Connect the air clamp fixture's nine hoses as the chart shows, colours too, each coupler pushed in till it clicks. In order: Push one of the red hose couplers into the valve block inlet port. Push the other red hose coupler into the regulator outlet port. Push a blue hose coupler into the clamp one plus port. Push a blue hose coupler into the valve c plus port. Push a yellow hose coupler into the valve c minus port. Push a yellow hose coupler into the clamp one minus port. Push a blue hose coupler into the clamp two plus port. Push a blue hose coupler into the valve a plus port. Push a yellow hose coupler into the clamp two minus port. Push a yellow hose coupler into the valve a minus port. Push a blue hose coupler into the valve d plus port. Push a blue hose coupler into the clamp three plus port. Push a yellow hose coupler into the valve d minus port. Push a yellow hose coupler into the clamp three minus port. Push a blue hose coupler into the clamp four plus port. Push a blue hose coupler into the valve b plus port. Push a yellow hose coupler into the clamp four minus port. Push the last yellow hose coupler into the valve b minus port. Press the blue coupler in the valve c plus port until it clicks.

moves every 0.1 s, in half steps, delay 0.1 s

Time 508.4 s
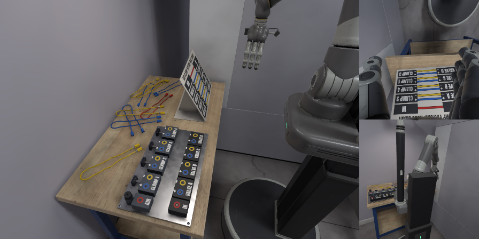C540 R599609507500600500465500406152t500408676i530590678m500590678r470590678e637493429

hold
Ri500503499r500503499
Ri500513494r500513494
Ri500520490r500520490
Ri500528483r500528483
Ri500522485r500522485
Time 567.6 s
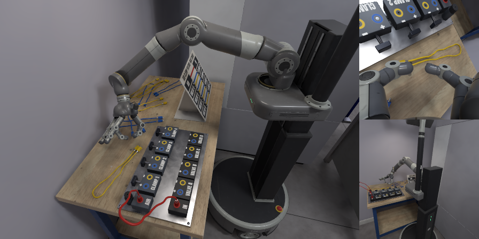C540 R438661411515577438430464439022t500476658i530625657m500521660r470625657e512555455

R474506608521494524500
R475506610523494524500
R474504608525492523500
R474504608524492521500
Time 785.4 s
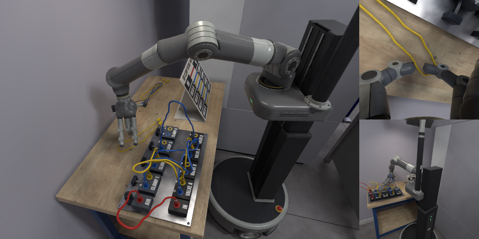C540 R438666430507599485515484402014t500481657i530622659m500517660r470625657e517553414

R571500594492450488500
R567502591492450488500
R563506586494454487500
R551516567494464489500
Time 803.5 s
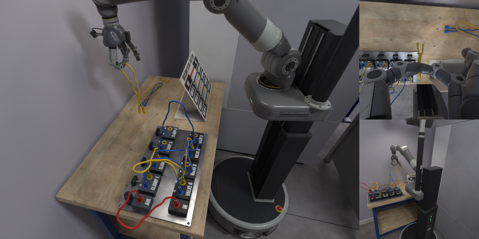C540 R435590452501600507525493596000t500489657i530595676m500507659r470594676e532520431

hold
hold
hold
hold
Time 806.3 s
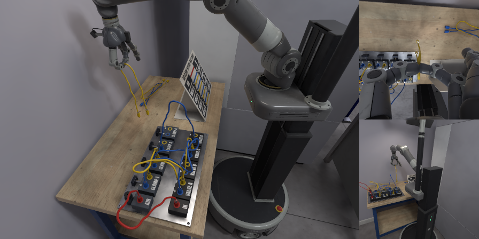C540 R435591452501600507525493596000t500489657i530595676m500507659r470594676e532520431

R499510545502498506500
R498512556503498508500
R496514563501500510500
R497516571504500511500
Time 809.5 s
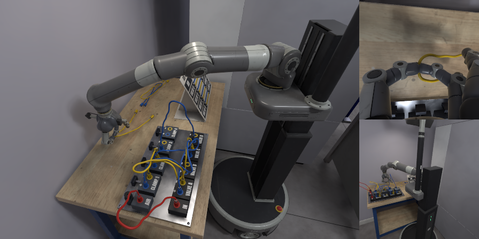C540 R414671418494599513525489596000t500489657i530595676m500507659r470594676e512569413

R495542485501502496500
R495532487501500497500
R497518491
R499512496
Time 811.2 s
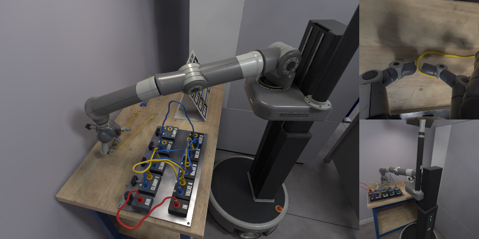C540 R413681414498599513525488596012t500481658i530618663m500517660r470621660e510591420

hold
Rt500501500m500499500
Rt500501500
Rm500499500
hold
R500494500
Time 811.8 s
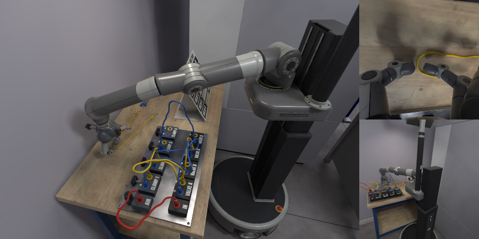C540 R413681414498599513525488596015t500480658i530624657m500518660r470625657e510591420

R500476500
R500458500
R500448500
R502452499
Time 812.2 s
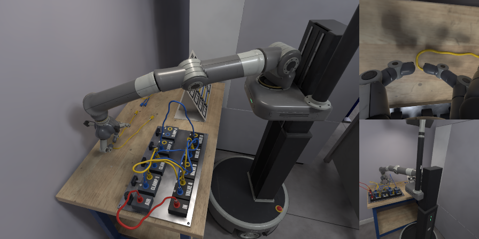C540 R413675414497599513525488596014t500480658i530624657m500518660r470625657e510586419

R502462499
R500474500
R501488502
R501498502
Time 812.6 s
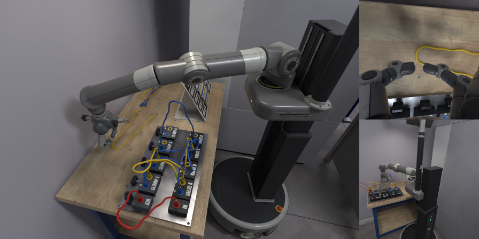C540 R413667413497599513525488596014t500480658i530624657m500518660r470625657e510579417

hold
hold
R509498514499512498500
R520496527499524498500
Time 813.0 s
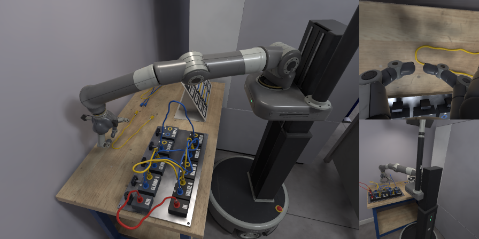C540 R413667414498599513526488596014t500480658i530624657m500518660r470625657e510579417

R528494537498534501500e506442494
R534494543498544501500
R537496551497548499500
R535496553499548498500
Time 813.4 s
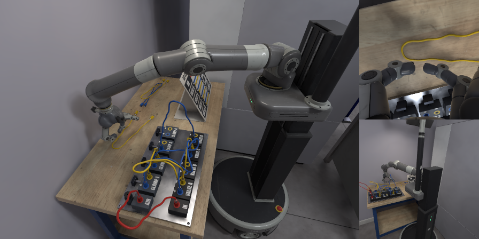C540 R419666423502599512553489584014t500480658i530624657m500518660r470625657e512568416

R533496554499548498500
R532498557497548499500
R531498559497548499500
R531500559497548499500
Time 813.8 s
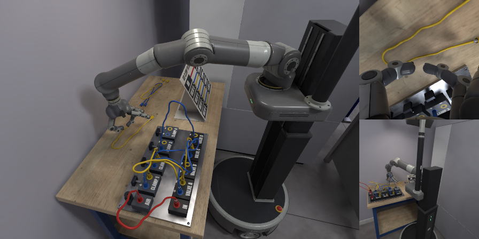C540 R427666435506599508580490559014t500480658i530624657m500518660r470625657e513560418

R530500557498548501500
R530500557500548500500
R533498554499548498500
R537500553497548499500
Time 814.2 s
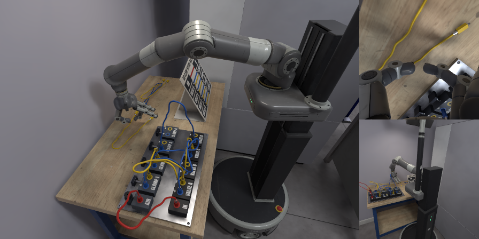C540 R434666448508600504596491525014t500480658i530624657m500518660r470625657e514554421

R540500550498548501500
R545502546498548501500
R546504541498546501500
R545506537500542500500e508474510
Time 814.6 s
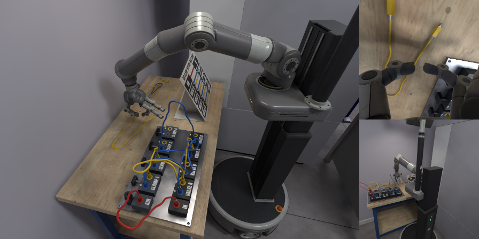C540 R443666458508600499599492487014t500480658i530624657m500518660r470625657e516548423

R535514528500534500500
R525522519500522500500
R514524510500510500500
R503520503500504500500
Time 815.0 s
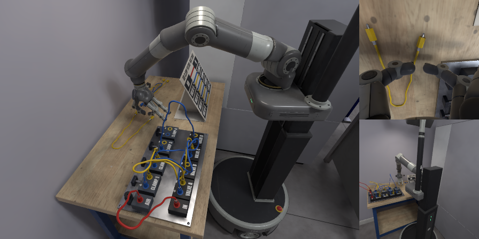C540 R450670464507600497594493466014t500480658i530624657m500518660r470625657e517545425

hold
hold
hold
hold
R500500500
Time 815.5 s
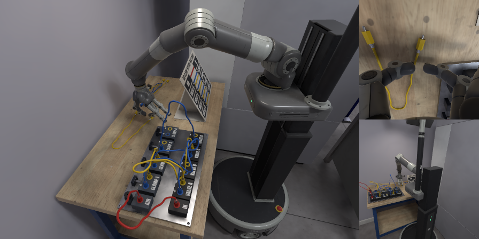C540 R450672464507600497593493465014t500480658i530624657m500518660r470625657e516546425

R500510500
R501526502
R501538504
R501538504
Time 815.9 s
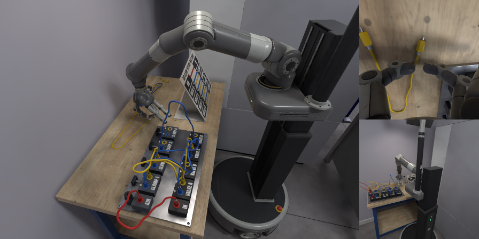C540 R450676464507600497593493465014t500480658i530624657m500518660r470625657e515548425

R501532502
R500524500
R500518500
R500512500
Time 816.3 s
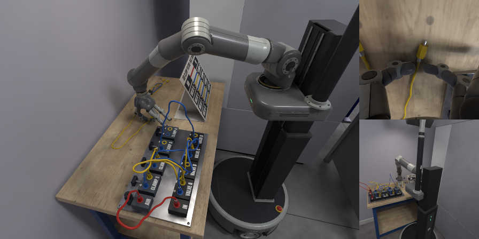C540 R451682464507600497593492465014t500480658i530624657m500518660r470625657e513553426

hold
R502502499
hold
hold
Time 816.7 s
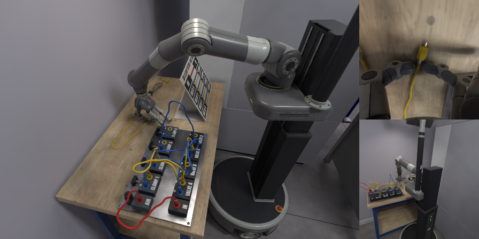C540 R451683464507600497593493465014t500480658i530624657m500518660r470625657e513554426

Rt500504500m500496500
Rm500495500
Rt500504500m500495500
Rt500504500m500495500
Rm500495500
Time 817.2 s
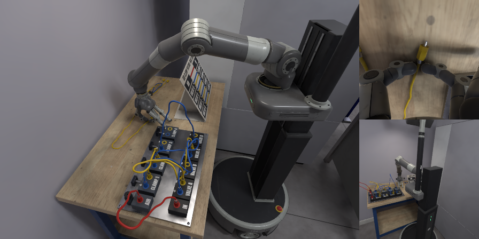C540 R451684464507600497593493465006t500484658i530624657m500514660r470625657e513554426

Rt500504500m500495500
Rt500504500m500494500
Rt500504500m500494499
Rt500503498m500494496r500499501
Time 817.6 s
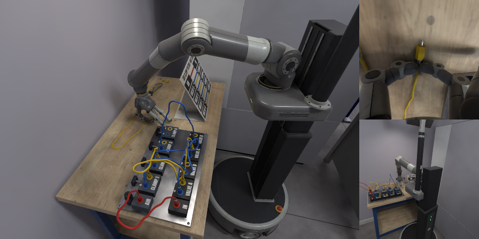C540 R451683464507600497593493465001t500486658i530624657m500510661r470625657e513554426

Rt500510494i500497503m500483489r500496503
Rt500516489i500493506m500474481r500494505
Rt500518488i500492507m500471478r500492506
Ri500492506m500472479r500492506
